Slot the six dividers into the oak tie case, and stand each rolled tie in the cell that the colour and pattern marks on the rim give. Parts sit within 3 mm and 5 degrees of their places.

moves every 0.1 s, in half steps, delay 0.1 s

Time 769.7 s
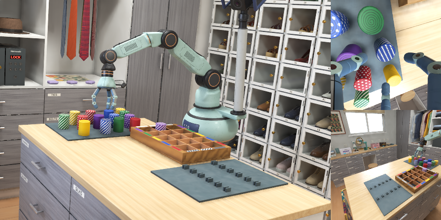C511 R432605790504597476487476404076t500454647i540523647m460523647e500518849

R469500498508470518500
R467500497509470519500
R469500498508470518500
R470500500506470520500
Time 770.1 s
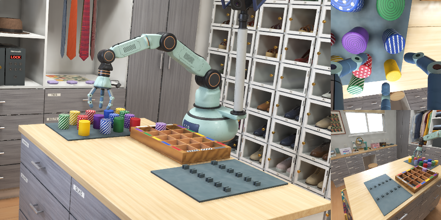C511 R425605790496598482512483402076t500454647i540523647m460523647e498522847

R469500501506470520500
R469500498505472518500
R467502500505470518500
R467500500506470520500
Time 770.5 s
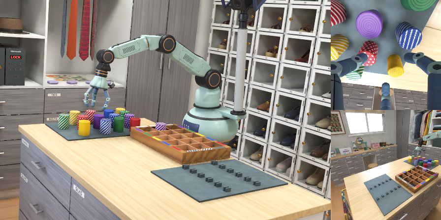C511 R418606790486598484536490407076t500454647i540523647m460523647e498524846

R467500500506472520500
R470500500508472518500
R472502501511476515500
R473500500513482512500
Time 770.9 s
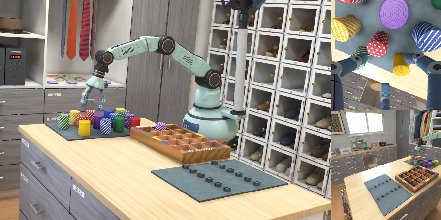C511 R411605790476596486556501417076t500454647i540523647m460523647e497526845

R476500497516486509500
R479500497517488511500
R480500498517488511500
R480500498516488509500
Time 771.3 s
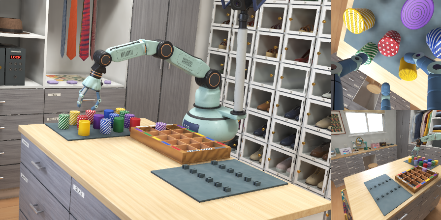C511 R405605790470595494564516425076t500454647i540523647m460523647e495532842

R479502499516488509500
R479502499516486509500
R479500499516486509500
R479500499516486509500
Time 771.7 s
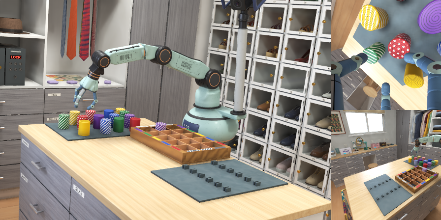C511 R400605790464593503570529434076t500454647i540523647m460523647e494539839

R479500497515484511500
R480502498513484509500
R480502501513484509500
R479500499512482511500
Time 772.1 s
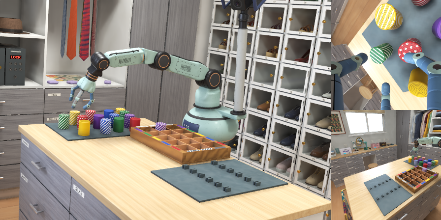C511 R396606790457590508574540447076t500454647i540523647m460523647e493546837

R479500499512482511500
R479500499512482511500
R479502499510482509500
R479500499510480509500
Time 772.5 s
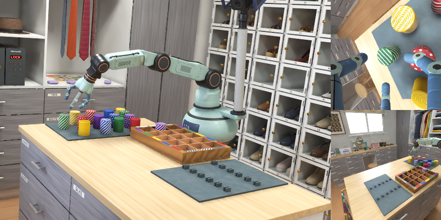C511 R391605790449585509577550462076t500454647i540523647m460523647e493548836

R479500499510480509500
R479500499509478508500
R480502501509478508500
R477500501507478510500
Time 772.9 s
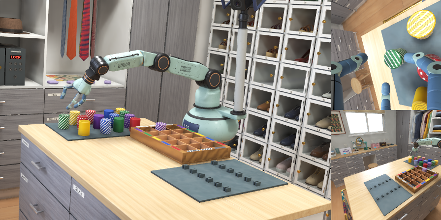C511 R386606790442581507579558478076t500454647i540523647m460523647e492548836

R479500499507478510500
R480502501507478510500
R480504501506478508500
R480508501505480507500
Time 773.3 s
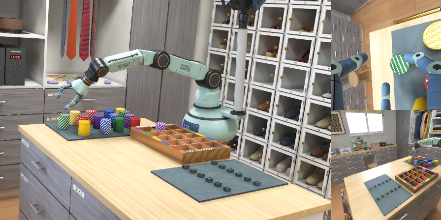C511 R381606790436577501577564495076t500454647i540523647m460523647e492545838

R487522502503486506500
R494534500500492503500
R499524499
R500508500500500500500
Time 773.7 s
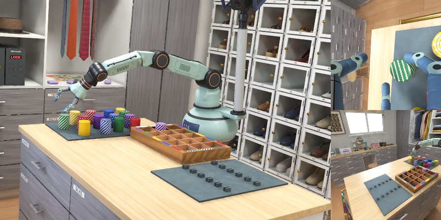C511 R379611790434575497575566504076t500454647i540523647m460523647e491546840

hold
hold
R501516499
R501532499
R500538500
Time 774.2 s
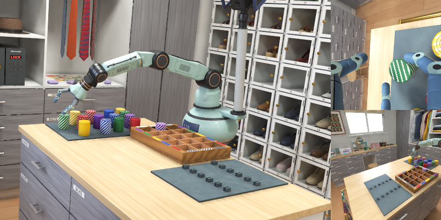C511 R379612790434575497575566503076t500454647i540523647m460523647e491547839

R500534500t500505500i495498500m505498500
R500522500
R500510500t500505500i495498500m505498500
Rt500505500i495497500m504497500
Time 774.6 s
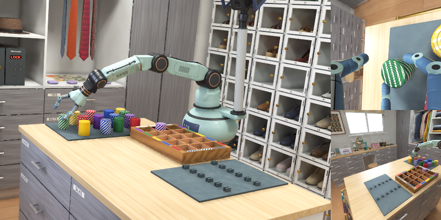C511 R379619790434575497575566503070t500457647i537522647m463522647e490550839

Rt500502499i497498499m502498499
Rt500506499i493496498m507495498
Rt500508498i489494497m511494497
Rt500509498i489494497m512494497
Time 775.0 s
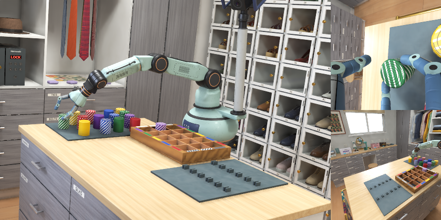C511 R379620790434575497575566503061t500462646i533519646m466519646e490550839

hold
Rt500495502i500502501m501503501
Ri499504501
R500484500i499504501m501504501
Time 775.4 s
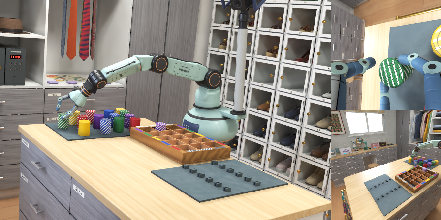C511 R379620790434575497575566503053t500469645i533516646m467516646e490550839

R500456500
R500428500i498501500m502501500
R503406500
R524416498i497500500
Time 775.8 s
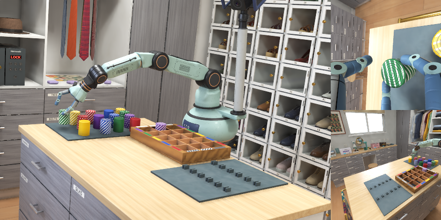C511 R379611790434575497575566503061t500463647i534520647m467520647e491546839

R561444493500498500500i497499499m503499499
R590474491
R602490490i496498499
R603498489501498499500i496498499m503498499
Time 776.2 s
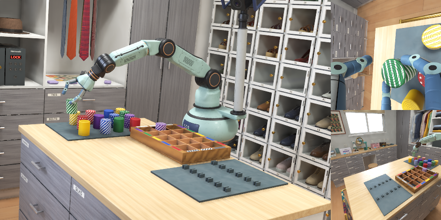C511 R390598789433574496574567504060t500463647i533520647m467520647e499527841

R606500489
R607500490501498499500i496498499m504498499
R607502490
R604502490500498497500
